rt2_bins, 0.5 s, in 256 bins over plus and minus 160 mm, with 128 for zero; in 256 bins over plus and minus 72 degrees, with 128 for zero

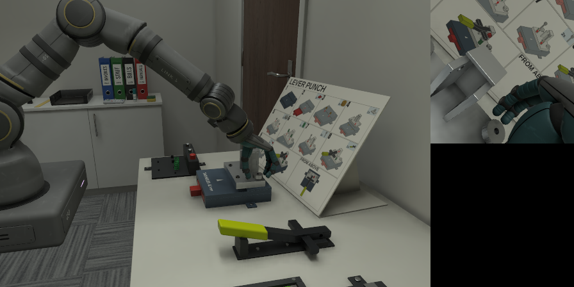R 608 19 69, 0 0 -100, 100 8 0, 36, tips 13 15 104, 20 63 105, 5 64 105. Base. Camera 365 -678 385, 18 93 -31, 98 -20 -1

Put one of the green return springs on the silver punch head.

0 127 128 147 128 128 128 142 128 128 128 128 128 128 128 128 128 128 128 128
